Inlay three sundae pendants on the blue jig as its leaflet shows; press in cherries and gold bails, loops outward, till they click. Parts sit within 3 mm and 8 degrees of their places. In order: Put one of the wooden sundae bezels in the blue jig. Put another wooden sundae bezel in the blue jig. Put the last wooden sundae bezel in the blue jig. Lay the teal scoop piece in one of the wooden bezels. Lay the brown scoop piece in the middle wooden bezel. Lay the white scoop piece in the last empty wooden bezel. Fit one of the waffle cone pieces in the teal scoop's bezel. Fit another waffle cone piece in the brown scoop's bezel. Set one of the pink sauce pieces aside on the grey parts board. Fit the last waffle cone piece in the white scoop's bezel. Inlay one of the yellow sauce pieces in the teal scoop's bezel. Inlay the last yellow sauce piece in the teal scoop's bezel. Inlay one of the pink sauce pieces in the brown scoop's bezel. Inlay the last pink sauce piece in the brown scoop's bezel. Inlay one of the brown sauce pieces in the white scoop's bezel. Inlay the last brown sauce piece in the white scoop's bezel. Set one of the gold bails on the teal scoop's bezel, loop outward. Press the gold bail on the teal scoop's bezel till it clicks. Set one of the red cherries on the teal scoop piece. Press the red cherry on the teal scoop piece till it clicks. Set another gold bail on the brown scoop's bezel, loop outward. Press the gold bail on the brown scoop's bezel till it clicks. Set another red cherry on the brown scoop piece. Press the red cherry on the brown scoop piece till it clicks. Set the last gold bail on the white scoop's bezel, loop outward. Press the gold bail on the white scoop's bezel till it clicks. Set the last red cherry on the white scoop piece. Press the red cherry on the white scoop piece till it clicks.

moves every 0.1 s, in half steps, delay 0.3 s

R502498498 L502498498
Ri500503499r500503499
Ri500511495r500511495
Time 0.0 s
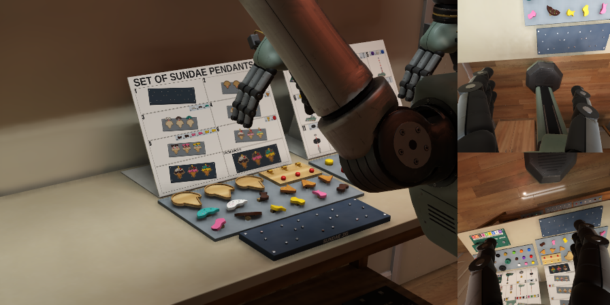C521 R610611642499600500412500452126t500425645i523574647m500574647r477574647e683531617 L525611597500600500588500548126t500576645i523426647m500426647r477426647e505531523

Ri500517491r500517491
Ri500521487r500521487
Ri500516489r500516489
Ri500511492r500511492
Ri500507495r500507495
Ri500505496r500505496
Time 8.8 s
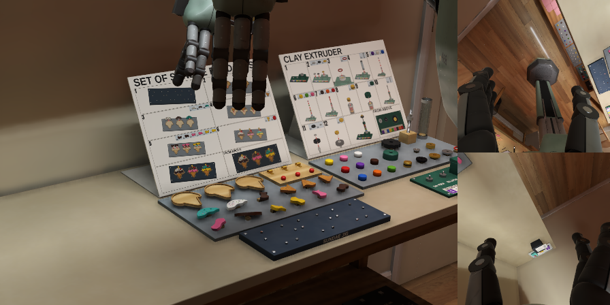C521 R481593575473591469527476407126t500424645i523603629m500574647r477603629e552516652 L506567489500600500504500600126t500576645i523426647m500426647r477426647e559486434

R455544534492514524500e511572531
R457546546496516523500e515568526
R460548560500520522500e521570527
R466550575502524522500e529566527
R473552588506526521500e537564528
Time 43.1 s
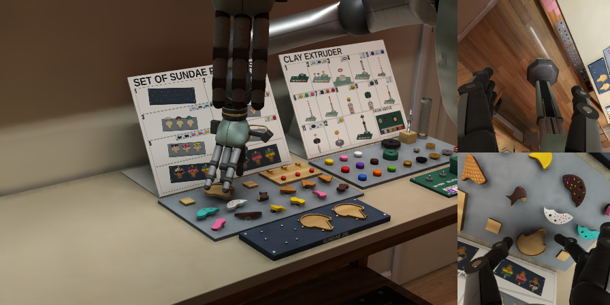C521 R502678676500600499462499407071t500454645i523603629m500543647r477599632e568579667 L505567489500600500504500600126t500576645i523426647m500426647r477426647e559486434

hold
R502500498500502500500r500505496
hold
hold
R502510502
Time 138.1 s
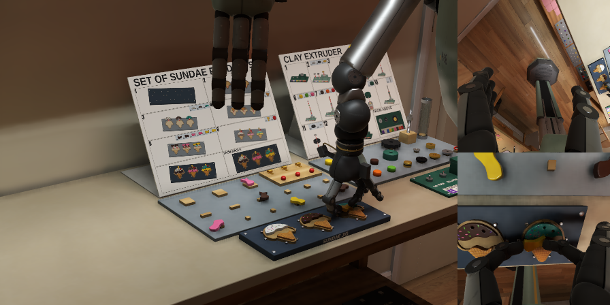C521 R571688654497600506575498566027t500476629i523599632m500521630r477597634e606553679 L505567489500600500504500600126t500576645i523426647m500426647r477426647e559486435

R500506500t500501500
R500508500
R504508497
R504506497
hold
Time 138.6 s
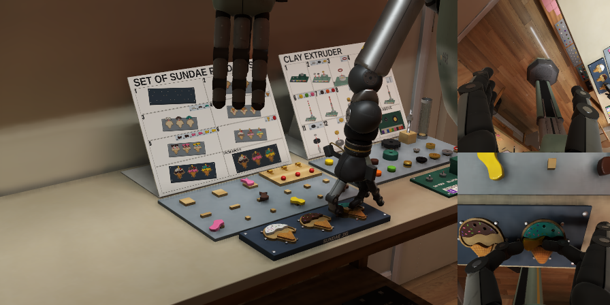C521 R571689654493600505575502567027t500476629i523599632m500520629r477597634e606552679 L505567489500600500504500600126t500576645i523426647m500426647r477426647e559486435

hold
R503502495
R505502493
R505502495t500500499i500501499m500502503r500504497
Rt500498500i500502498m500505503
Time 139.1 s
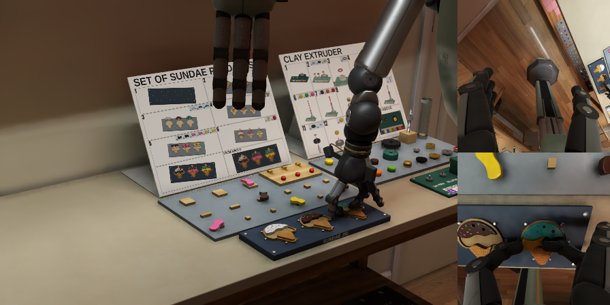C521 R571689654493600505575502567027t500475629i523599632m500520628r477597634e606552679 L506567489500600500504500600126t500576645i523426647m500426647r477426647e559486435

Rt500496500i500503497m500508503r500504496
R504502497t500496500m500509503r500503497
Rm500509503
Ri500503498m500504501
Rm500501500
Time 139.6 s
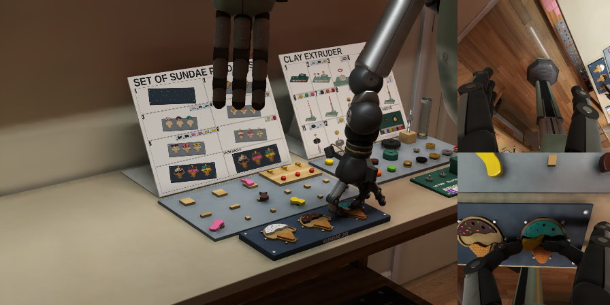C521 R571689653493600505575502567035t500472629i523599633m500525630r477601630e606552679 L506567489500600500504500600126t500576645i523426647m500426647r477426647e559486435

R502496498i500504497m500499500
R506486501
R509478507500500498500
R517484515500502486500
R522494523500502476500
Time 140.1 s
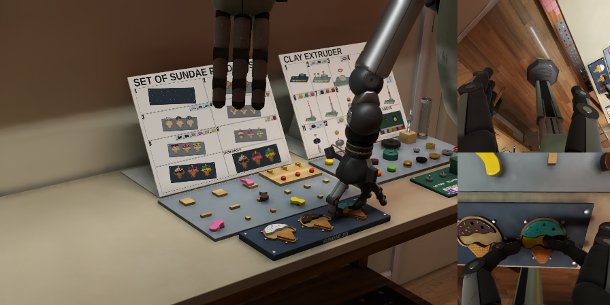C521 R572688654493600505575502567040t500470629i523602629m500528631r477602629e607551679 L506567489500600500504500600126t500576645i523426647m500426647r477426647e559486435

R515504516499502482500
R507510505
R502510500
R502508498
R504506499
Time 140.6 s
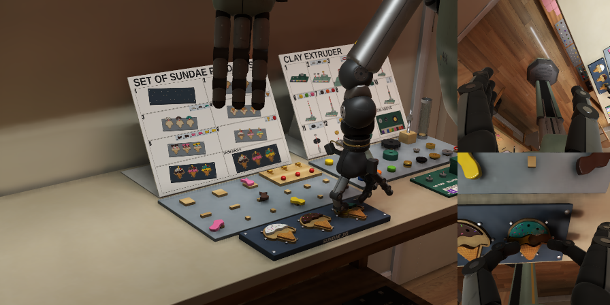C521 R575688657505600504575493565040t500470629i523601630m500528631r477602629e606552679 L505567489500600500504500600126t500576645i523426647m500426647r477426647e559486435

hold
R504504499t500499502
hold
Rt500499503
R504498499
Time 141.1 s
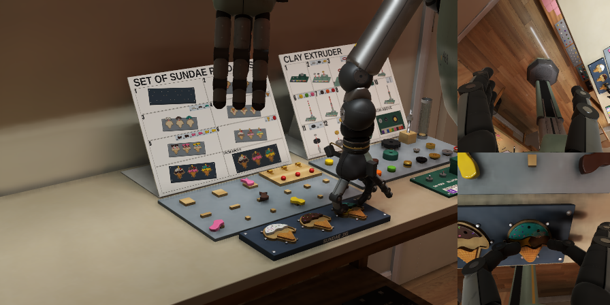C521 R575688657504600504575494565039t500471627i523601630m500528631r477602629e606553679 L506567489500600500504500600126t500576645i523426647m500426647r477426647e559486435

R504492499
R504486499t500498503
R502480498t500502501m500498500
R500472498502502500500t500506499m500495500
R498468498502508500500m500495500e514488500
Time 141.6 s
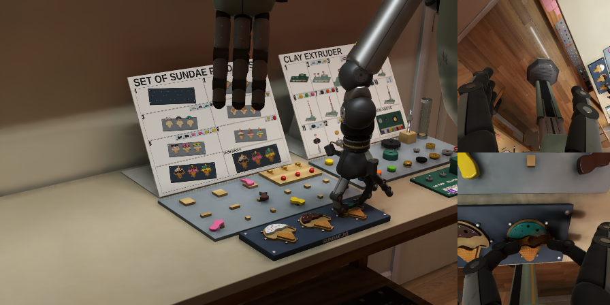C521 R575687657505600504575494565040t500470630i523601630m500528631r477602629e606551679 L506567489500600500504500600126t500576645i523426647m500426647r477426647e559486435

R492476501500524500500m500495500
R485486505500542500500t500503499m500495500
R477492508500564500500m500495500
R469498509500582500500t500503500
R466500512500590500500t500503500
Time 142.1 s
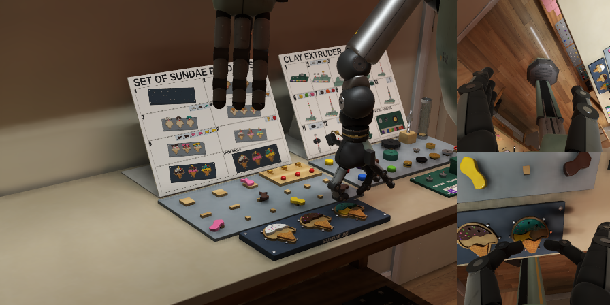C521 R573681658506600504586493551028t500476629i523601630m500522631r477602629e609549678 L506567489500600500504500600126t500576645i523426647m500426647r477426647e559486435

R465498510500592500500t500499499m500499499
R465496510500594500500t500500499i500500499m500498499r500498502
R467498510500592500500t500501500i500501499m500500499r500501500
R467500510502594500500t500501500m500499500r500500501
R465498510502594500500i500502498r500498501
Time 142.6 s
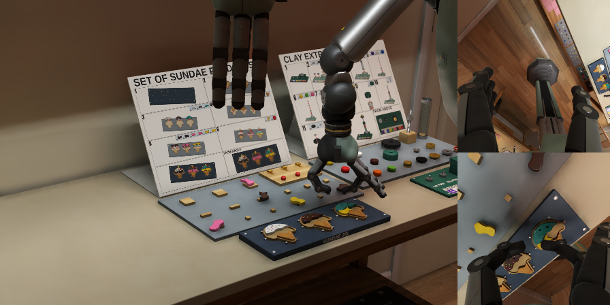C521 R564681661506600498595494471023t500477629i523601631m500518630r477602629e606552679 L506567489500600500504500600126t500576645i523426647m500426647r477426647e559486435

R465498510502592500500t500502500i500504496m500501501r500500499
R466498512502594500500r500502499
R465498510500596500500i500503497
R467498510502594502500
R469498509502586500500
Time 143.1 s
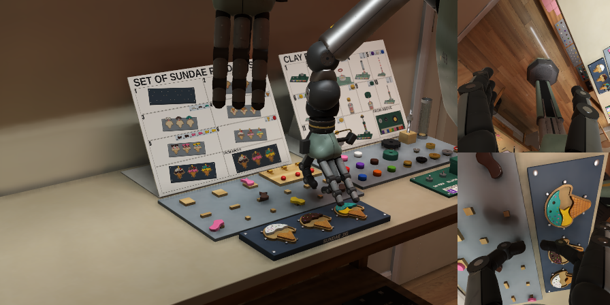C521 R554681664503600495539494408021t500479629i523600632m500518631r477602629e603555679 L506567489500600500504500600126t500576645i523426647m500426647r477426647e559486434

R471498507500578500500i500503498
R479504506500558500500
R489508504502538500500i500504496
R496510501502520500500i500502498
R500508498
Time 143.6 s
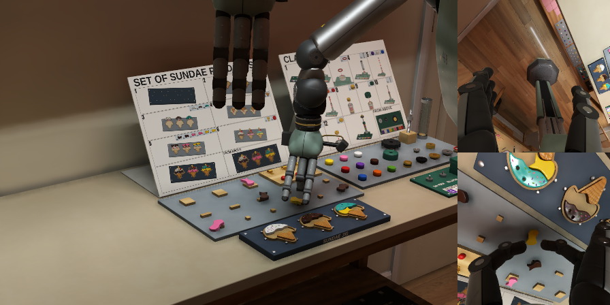C521 R545681667498600495466495406021t500480629i523600631m500518631r477603629e600557678 L506567489500600500504500600126t500576645i523426647m500426647r477426647e559486434

R502504498
hold
hold
R500512500
R498526500
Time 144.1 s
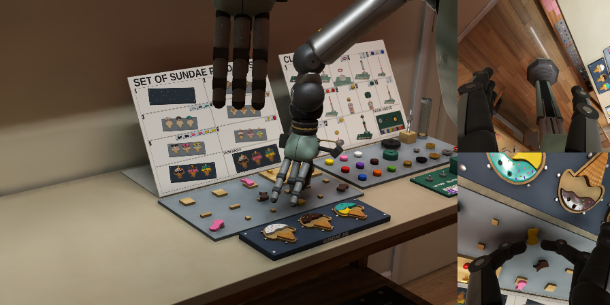C521 R545683667498600496457495410021t500480629i523602629m500518631r477603629e599559678 L506567489500600500504500600126t500576645i523426647m500426647r477426647e559486434

R500526498498500500500
R502518498
R504510497
R502506498
hold
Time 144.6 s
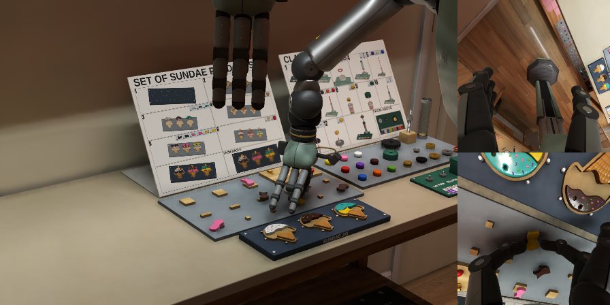C521 R544689667498600495457494410021t500480629i523602629m500518631r477603629e597562678 L505567489500600500504500600126t500576645i523426647m500426647r477426647e559486434

hold
Rt500502500m500498500
Rt500505500m500495500
Rm500495500
Rt500504500m500495500
Rt500504500m500496500
Rt500499499m500499499
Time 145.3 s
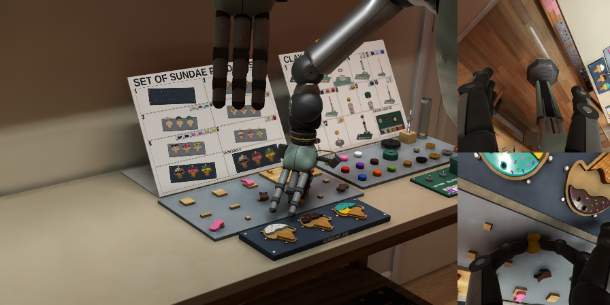C521 R544690667498600495457494410016t500482629i523602629m500515631r477603629e597563678 L506567489500600500504500600126t500576645i523426647m500426647r477426647e559486434

Ri500498502m500498499r500497502
Ri500496503r500496503
Rt500501499i500496503m500497499r500496503
Ri500497503r500498502
Rm500499500
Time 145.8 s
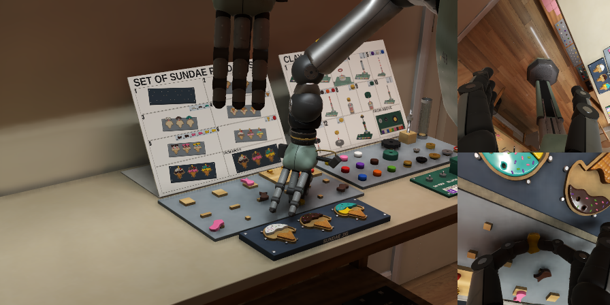C521 R544690667498600495458494410012t500483629i523602630m500513631r477601630e597563678 L506567489500600500504500600126t500576645i523426647m500426647r477426647e559486434

Rr500499502
R502492498i500500499
R502488498m500498499
R502480498r500501499
R502476498
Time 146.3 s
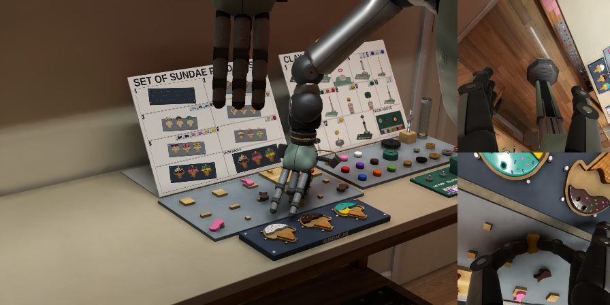C521 R544690667498600495458494410012t500483629i523598633m500512631r477599633e597562678 L506567489500600500504500600126t500576645i523426647m500426647r477426647e559486434

R502474500
R502476500
R502484498
hold
hold
